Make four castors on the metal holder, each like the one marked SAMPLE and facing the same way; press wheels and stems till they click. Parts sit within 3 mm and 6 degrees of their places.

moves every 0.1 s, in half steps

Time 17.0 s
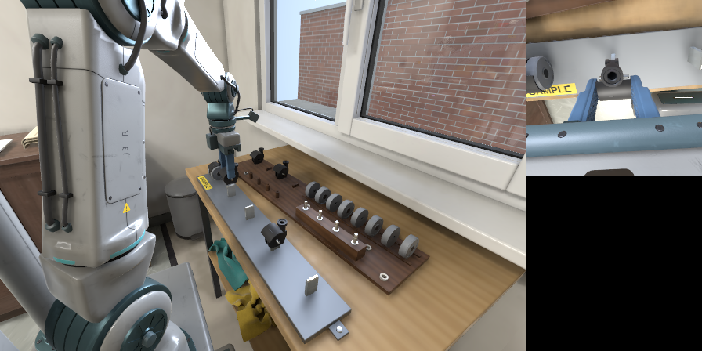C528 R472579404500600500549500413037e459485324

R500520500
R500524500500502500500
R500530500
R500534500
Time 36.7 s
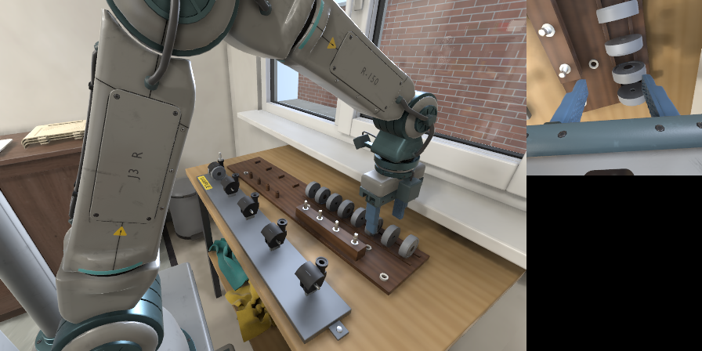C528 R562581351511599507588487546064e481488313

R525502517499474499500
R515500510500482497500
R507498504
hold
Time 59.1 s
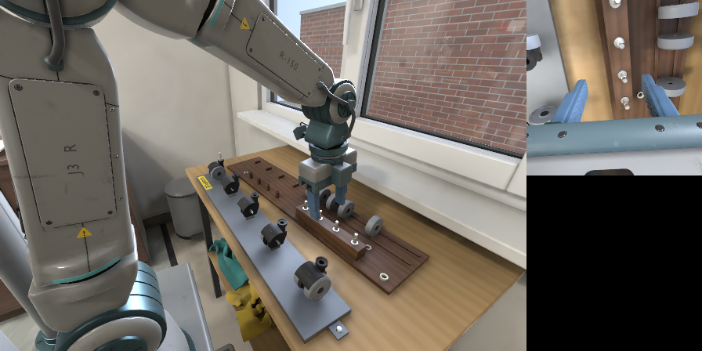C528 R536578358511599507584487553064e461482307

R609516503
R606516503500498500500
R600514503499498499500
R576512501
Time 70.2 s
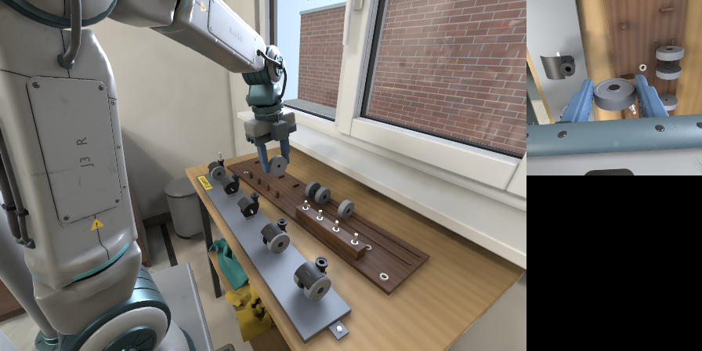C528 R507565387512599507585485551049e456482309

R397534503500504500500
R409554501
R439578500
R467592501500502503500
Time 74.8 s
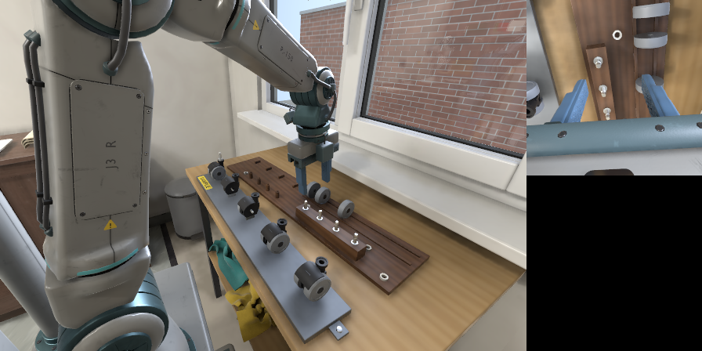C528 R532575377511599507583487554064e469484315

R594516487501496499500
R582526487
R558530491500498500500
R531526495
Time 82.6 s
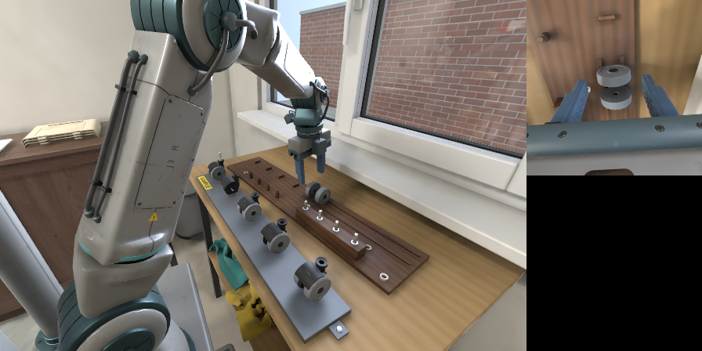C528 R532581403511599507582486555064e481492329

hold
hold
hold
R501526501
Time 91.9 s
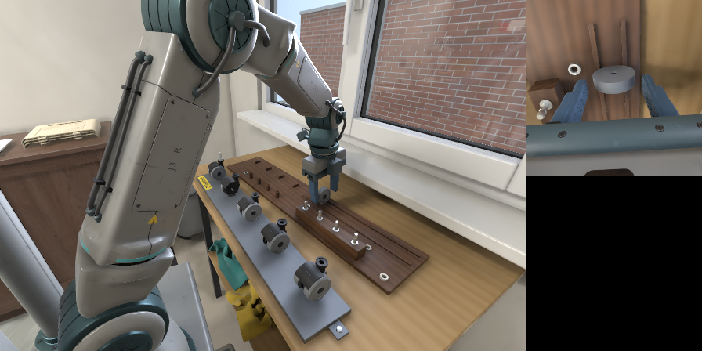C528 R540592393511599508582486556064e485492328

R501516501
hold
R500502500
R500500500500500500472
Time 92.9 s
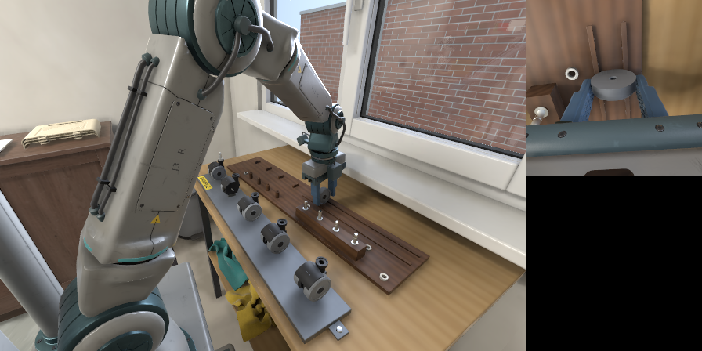C528 R540594393511599508582486556049e486493328

R494466500
R458460502500502500500
R419470506
R392480507500504500500
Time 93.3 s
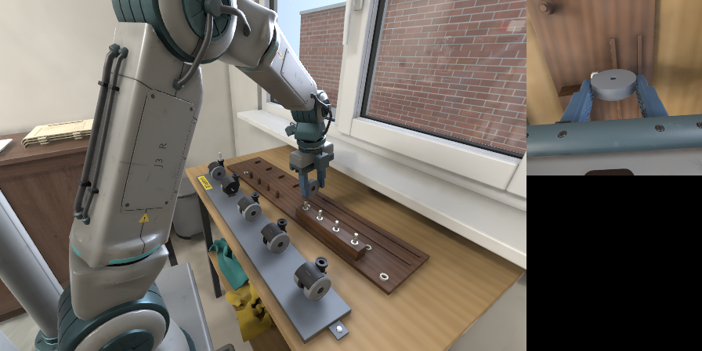C528 R532587393512599508582486555049e479489325

R388490505500506500500
R387496507
R385498508499504501500
R387498507499504501500
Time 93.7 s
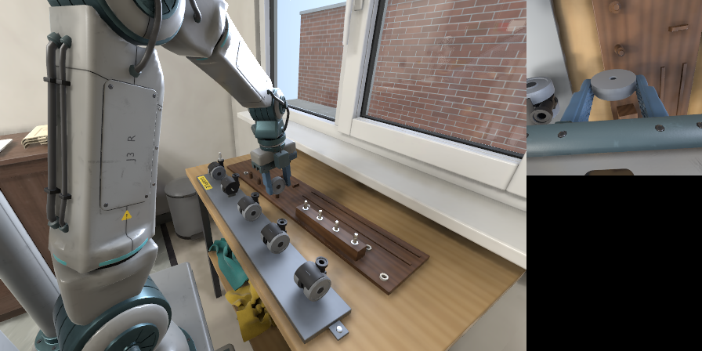C528 R506586394512599507585486551049e467485321

R387500507499504501500
R388502505500504500500
R395506507500504500500
R421512504501504501500
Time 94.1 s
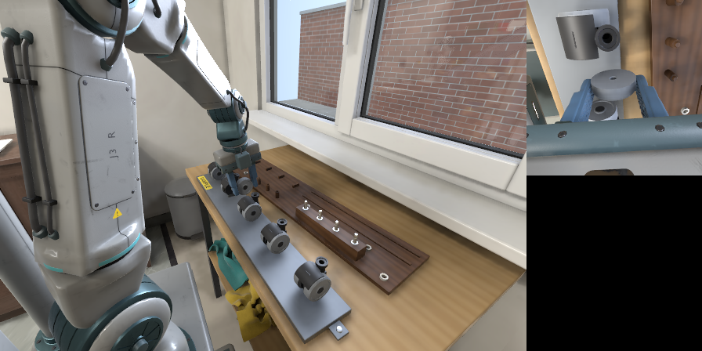C528 R485586395513599507586486549049e459483318

R450516503
R479510501
R493502501
hold
R500500500
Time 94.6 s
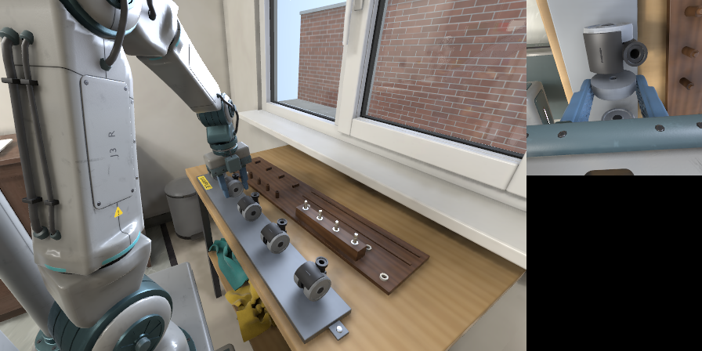C528 R479588395512599507586486548049e458483318

R500502500
R500508500
R500514503
R499516504
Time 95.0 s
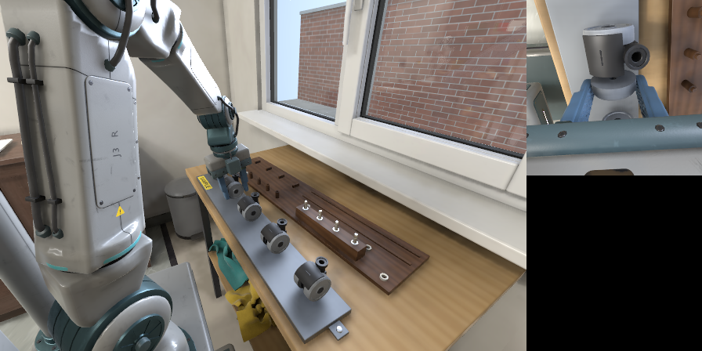C528 R479590396512599507586486548049e458483319

R497516506
R496510507499500499500
R496504510
R496500513
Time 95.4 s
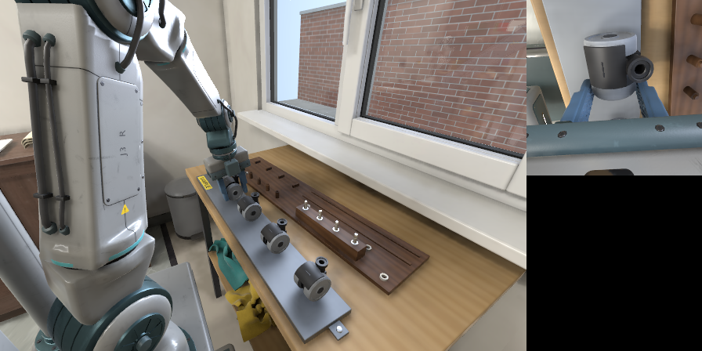C528 R478592397513599506586486549049e460484322

R493500515
R490500518
R488500520
R493500513
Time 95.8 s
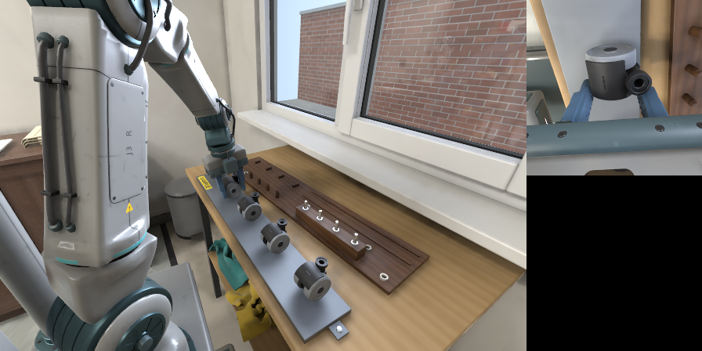C528 R476592400513599506586486548049e460485324

R497500508501500501500
R501500501
R504500496501500501510
R503500494500500500509
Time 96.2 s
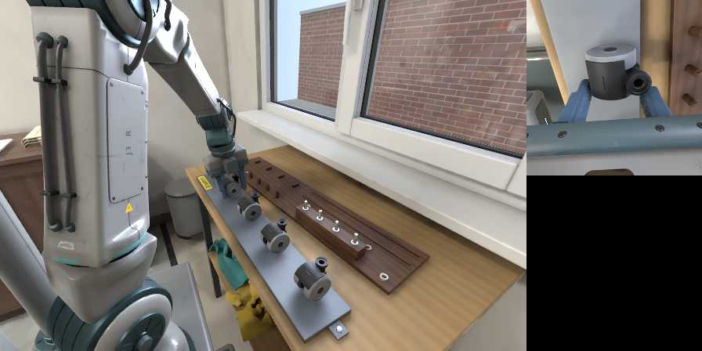C528 R476592400512599506587487548059e461485324

hold
hold
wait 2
R501488496
R500476494500502500500
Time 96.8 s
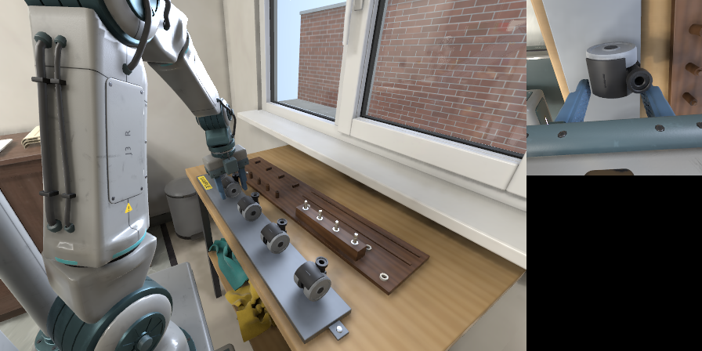C528 R477591399512599506586487548058e460484323

R500468497501514501500
R501468504503528503500
R503470514503536503500
R502474523500538503500
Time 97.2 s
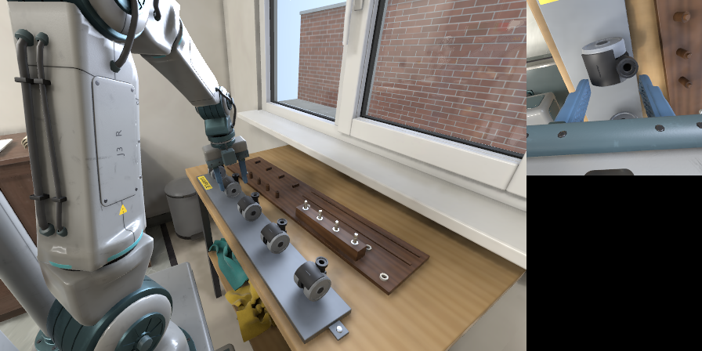C528 R477585400512599505594487533058e459484321

R504484527500538503500
R505492526501538504500
R507496527501538504500
R505498531501538504500
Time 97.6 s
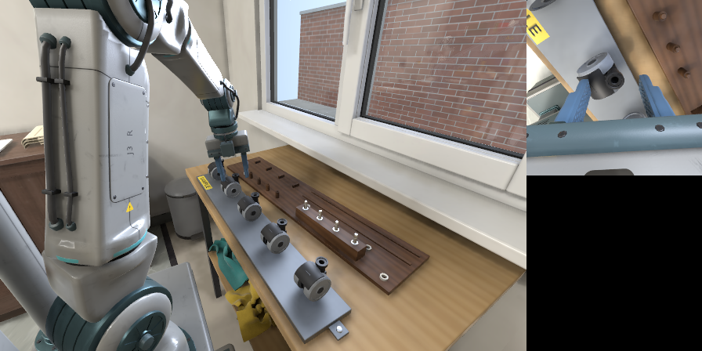C528 R478582406510599503599490506058e461485326

R504500535501538504500
R506502538503538503500
R506506541501538501500
R506508544500538503500
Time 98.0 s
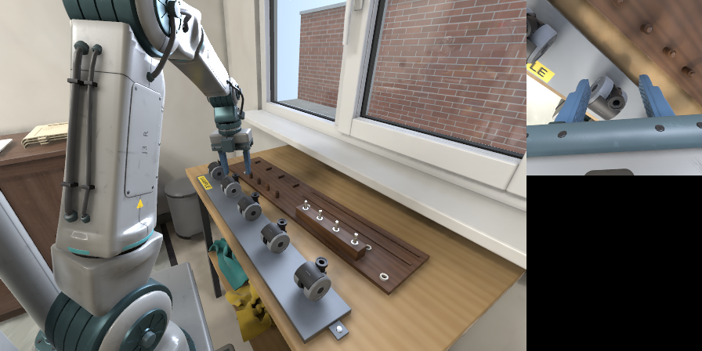C528 R478582412508600501598492482058e463488333

R506508544501538504500
R506506544503538503469
R506506544503538503500
R506508544501538504500
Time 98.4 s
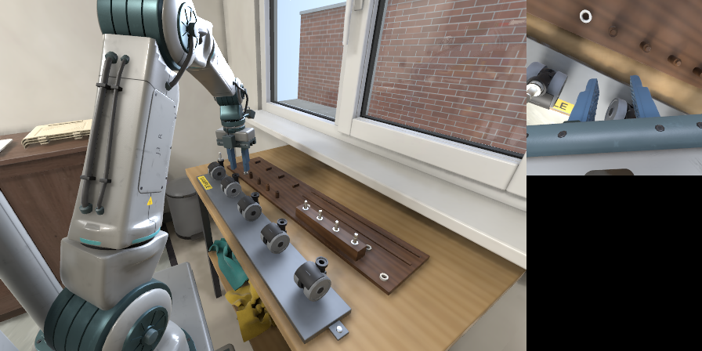C528 R480584423506600500588495452026e466493342

R506508544501538504500
R506506544503538503500
R506506544503538503500
R506508544501538504500
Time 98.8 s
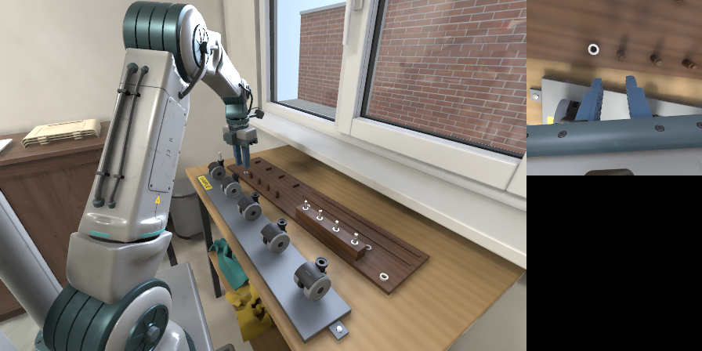C528 R481585432503600500571498430027e467498350

R506508544501536504500
R506506541503534503500
R505504531501528501500
R503504520501518501500
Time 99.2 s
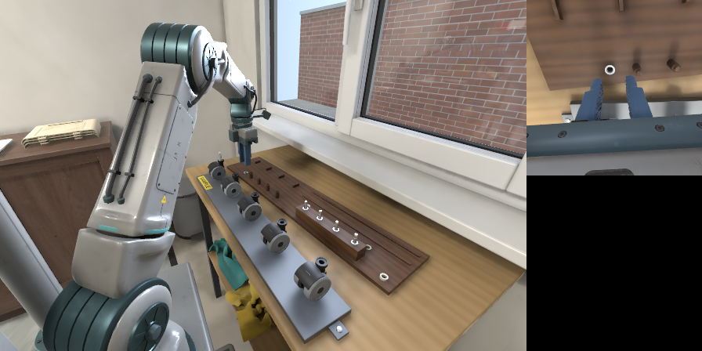C528 R482587441500600500552500415027e468503358

R501502510500508500500
hold
hold
hold
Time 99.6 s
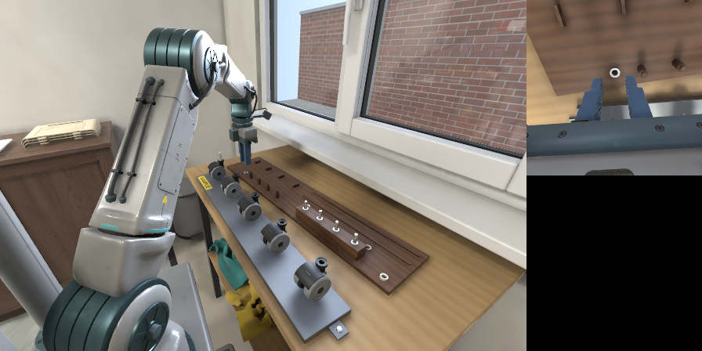C528 R482587442500600500549500413027e468504359

hold
hold
R497518497
R499536496
R499546496
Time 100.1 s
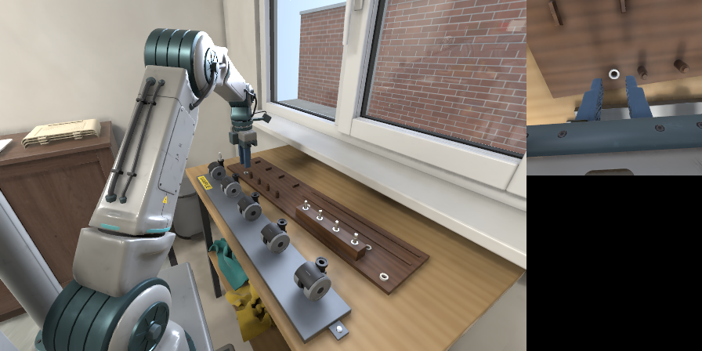C528 R482590441500600500549500413027e468504359

R500540497
R500528500
R501516501
R500508500
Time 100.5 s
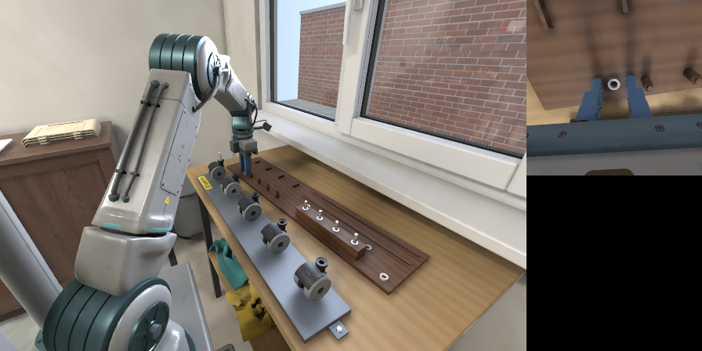C528 R482597441500600500549500413027e468506361

hold
hold
R500498500500500500473
hold
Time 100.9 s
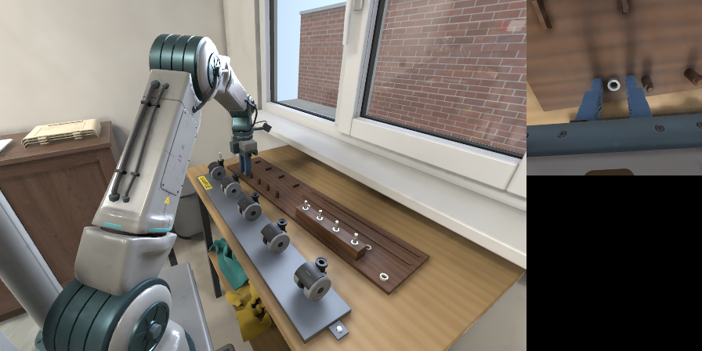C528 R482598441500600500549500413027e468506361

hold
hold
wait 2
R500490500
R500476500
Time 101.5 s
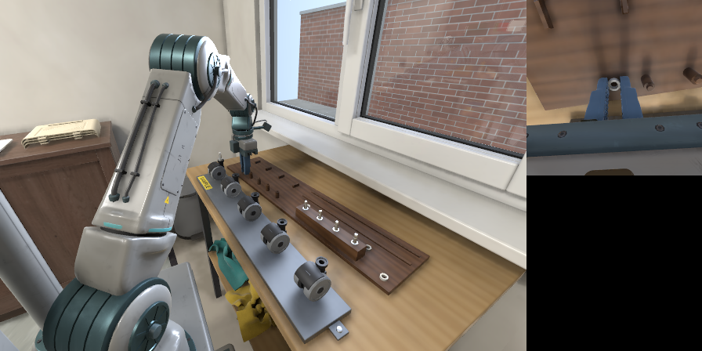C528 R482596441500600500549500413013e468506361

R499454499
R499438493
R498436463
R497446428
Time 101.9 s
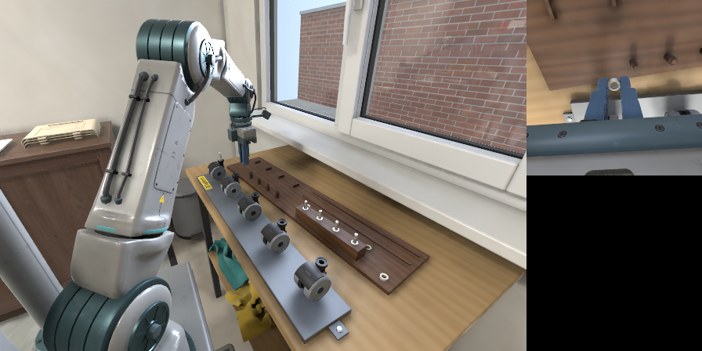C528 R481585437500600500549500413013e467501356

R494456405
R492464399
R492472402
R493474409
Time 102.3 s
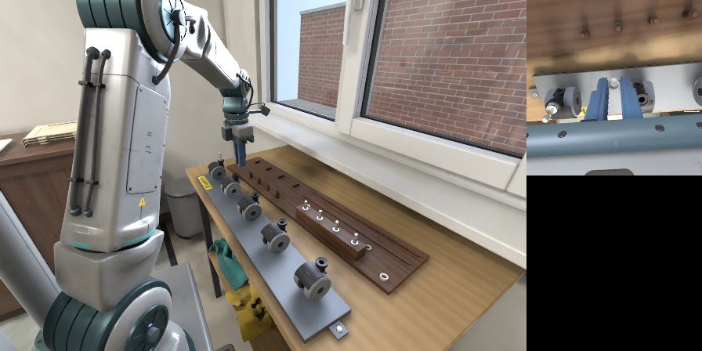C528 R480577416500600500549500413013e463490337

R495480432
R498488455
R499496479
hold
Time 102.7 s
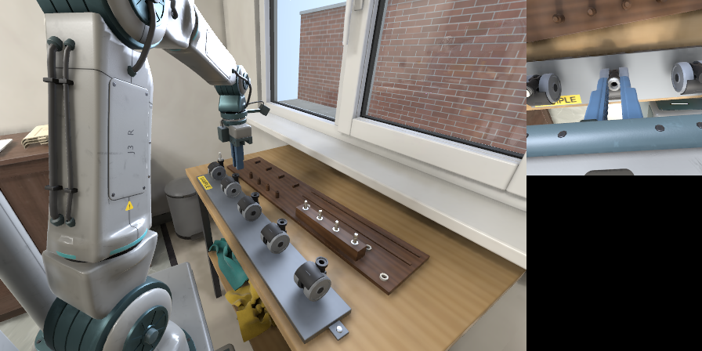C528 R480575408500600500549500413013e460486328

hold
hold
R490510496
R482518493
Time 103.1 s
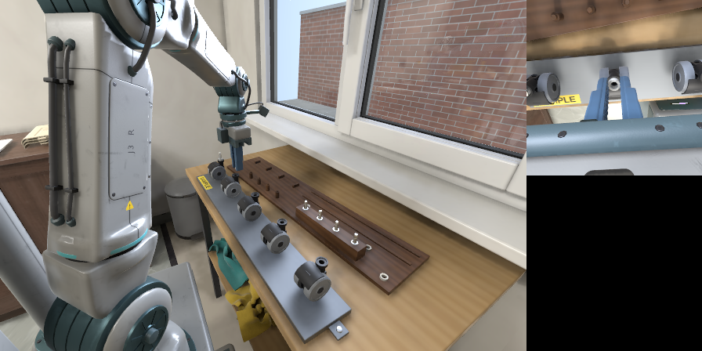C528 R479576407500600500549500413013e460486328

R485520493
R493518496
R500514500501500501500
R500510500
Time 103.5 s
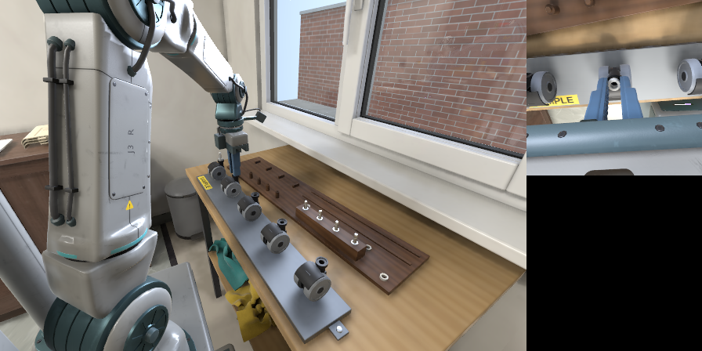C528 R477580407500600500549500413013e460486328

R501506499
R500504500500500500510
R500502500500500500509
hold
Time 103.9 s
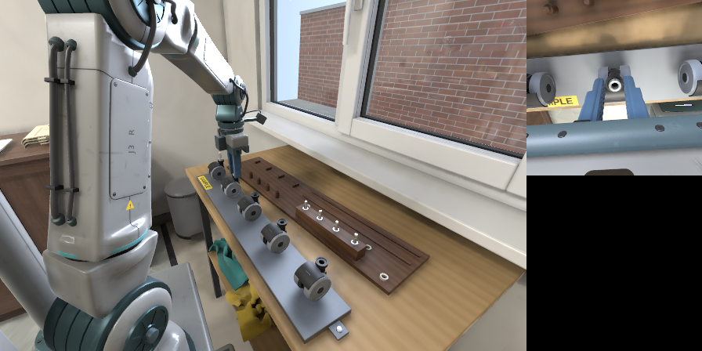C528 R477581407500600500549500413022e460486328

hold
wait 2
R500492500
R506484497
R527480482
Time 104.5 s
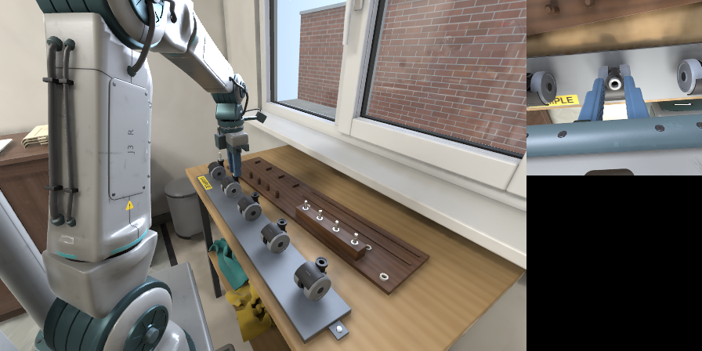C528 R477580407500600500549500413022e460486328

R554482464
R576490452
R584498446
R589504442
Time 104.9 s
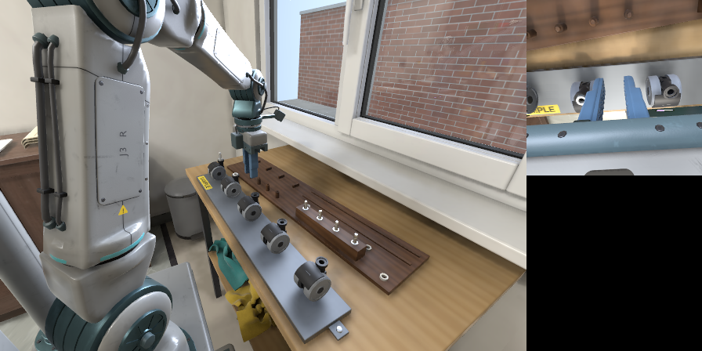C528 R492577398500600500549500413022e461484323

R590506441
R590508443
R589510445
R586510445
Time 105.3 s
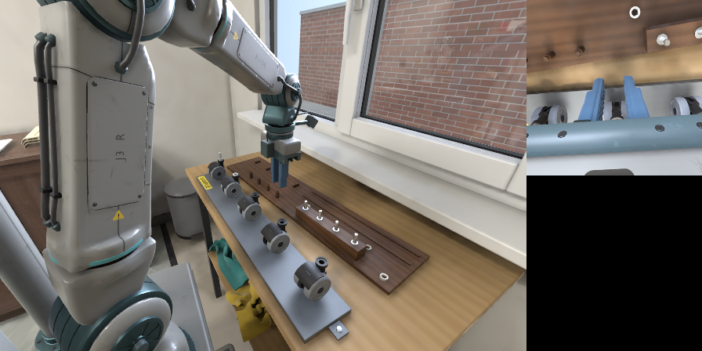C528 R511578387499600500549500413022e465484320

R580508448
R561504460
R539502477
R517502489
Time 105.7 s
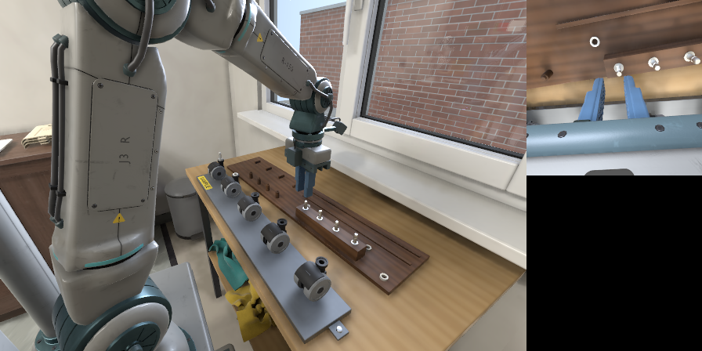C528 R523580379499600500549501413022e469485320

hold
hold
hold
R501518499
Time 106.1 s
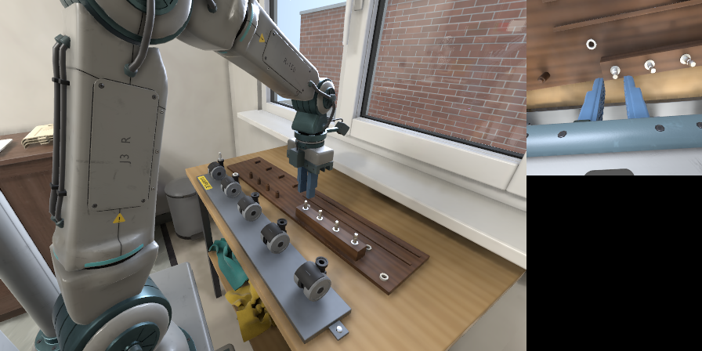C528 R525580378500600500549500413022e469485320

R501536496
R501546496
R500540497
R500528500
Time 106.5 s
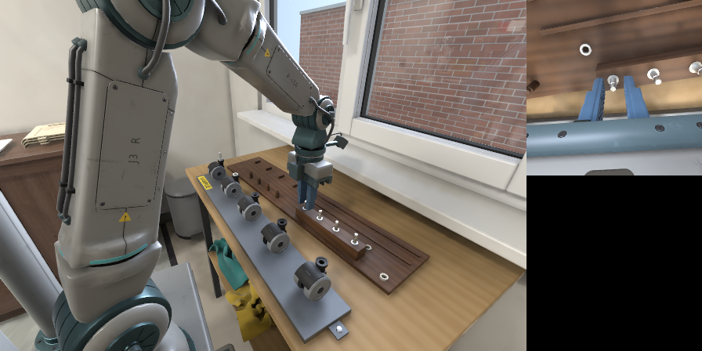C528 R525588377500600500549500413022e472486322

R500516500
R500506500
R500502500
hold
R500500500500500500478
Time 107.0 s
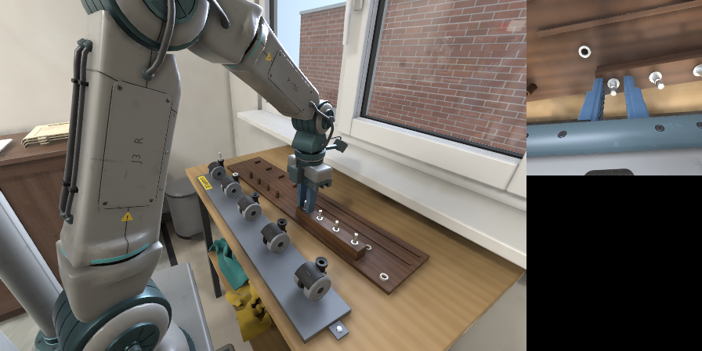C528 R525590377500600500549500413022e472487323

hold
hold
hold
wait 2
R500488500
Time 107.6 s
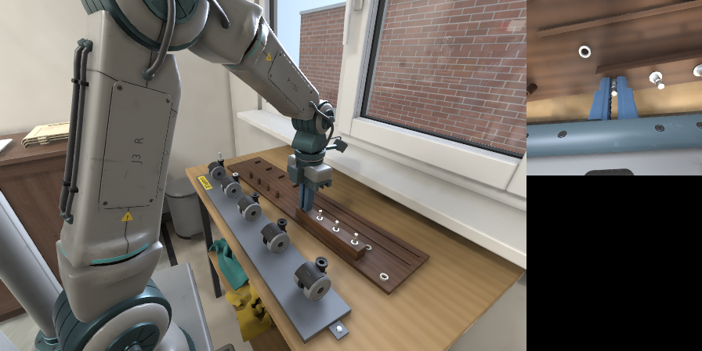C528 R525590377500600500549500413007e472487323

R500472500
R500446500
R494430503
R469436522
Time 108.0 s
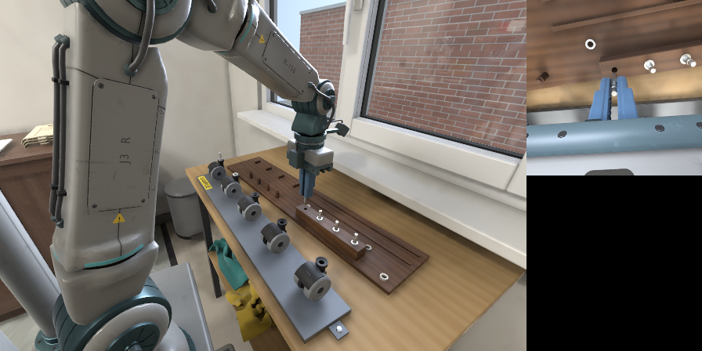C528 R525580378500600500549500413007e469485320

R440454541
R423472555
R417480558
R417486558
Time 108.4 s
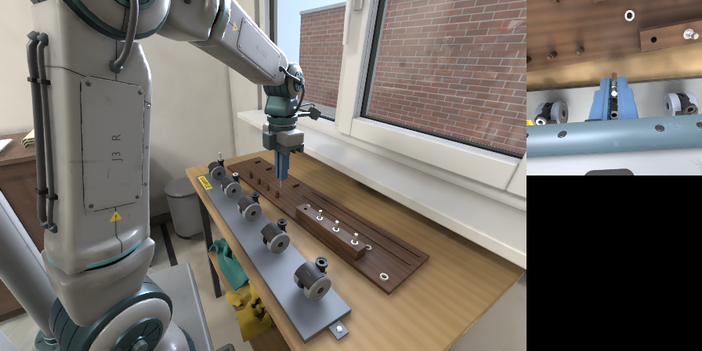C528 R508573389500600500549500413007e464484319

R417486558
R418488560
R418488560
R420488558
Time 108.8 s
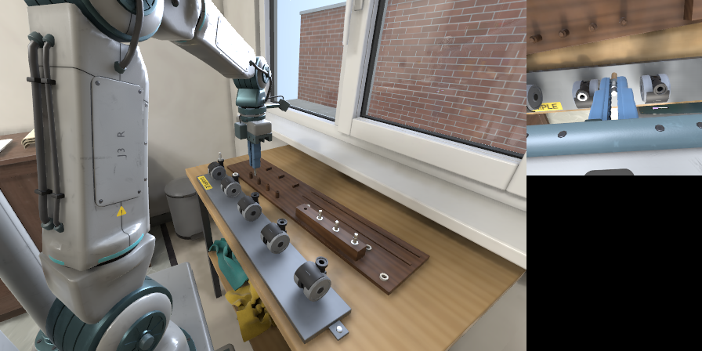C528 R490570401500600500549500413007e461484322

R426488550
R444492537
R466494525
R484498512
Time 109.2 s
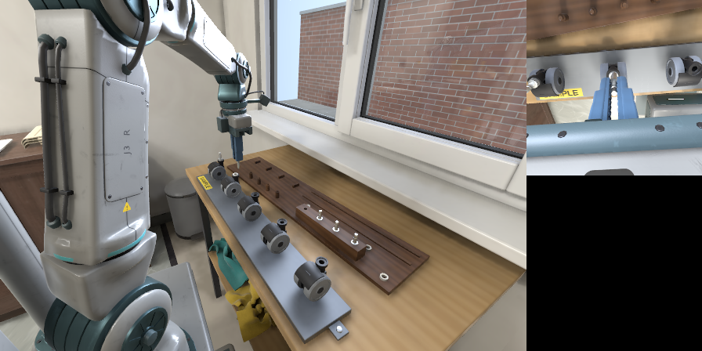C528 R480568408500600500549500413007e460485326

hold
hold
hold
R497502497
R492506494
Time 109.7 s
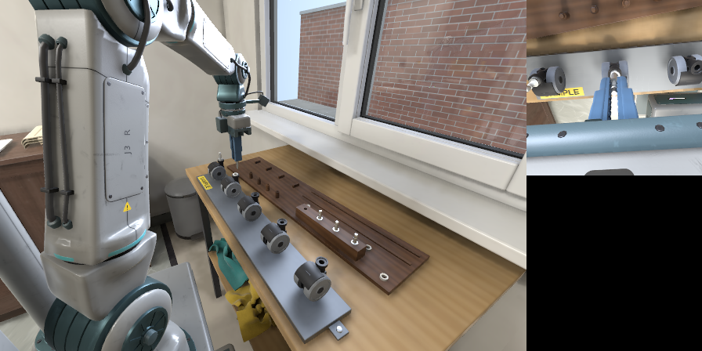C528 R479569408500600500549500413007e460485326

R487508493
R489508494
R493510496
R497514497
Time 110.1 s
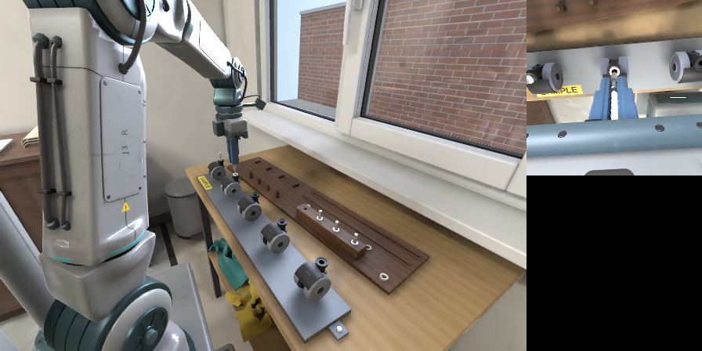C528 R477571407500600500549500413007e459485325

R500518500
R501522501
R500530500
R500536500
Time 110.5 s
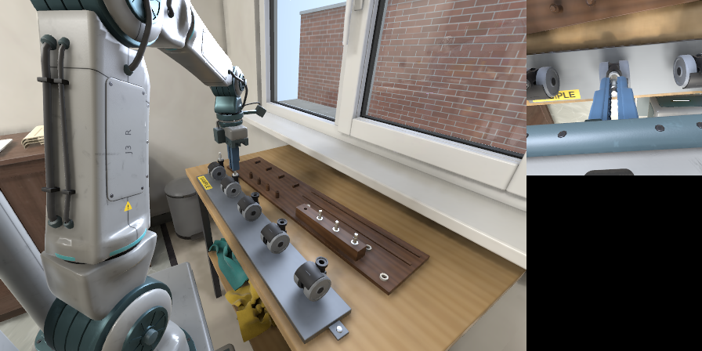C528 R477577407500600500549500413007e460485326

R500534500
R500528500
R500520497
R499516499
R499504499
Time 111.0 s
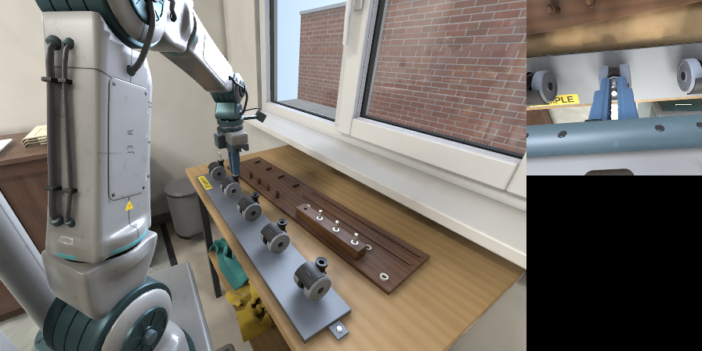C528 R477579407500600501549501413007e460486328

R499494499
R499492499
R499492499
hold
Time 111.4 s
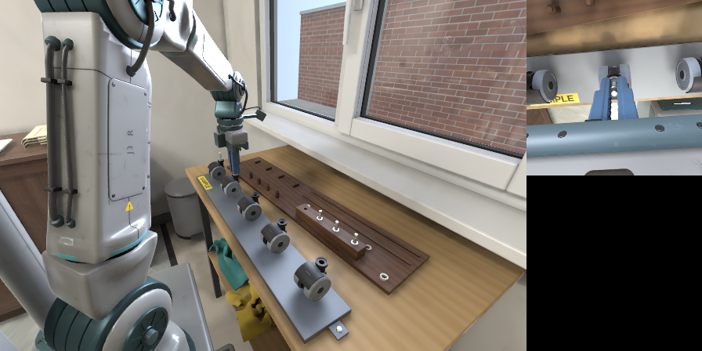C528 R477578407500600500549500413007e460486327

hold
R499502499
R499506499500500500513
R499506499
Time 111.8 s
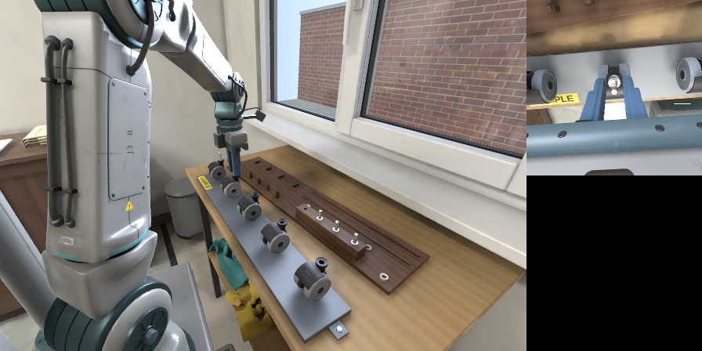C528 R477579407500600500549500413020e460486327

hold
hold
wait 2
R500496500
R500490500
